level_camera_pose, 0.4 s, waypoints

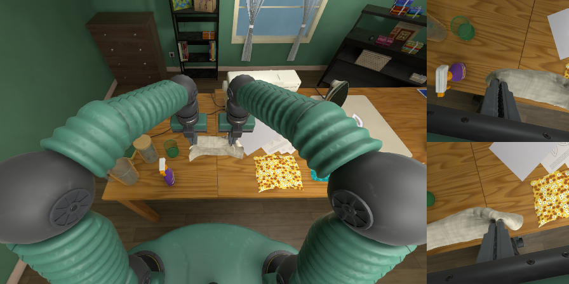R 71 522 374, 0 99 14, 100 0 1, 2. L -76 524 373, 0 99 13, 100 0 0, 4. Base. Head 0 55. Camera 1588, 0 82 57, 100 0 0
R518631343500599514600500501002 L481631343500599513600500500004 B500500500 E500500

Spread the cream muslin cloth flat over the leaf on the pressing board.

R518631344500599514600500501003
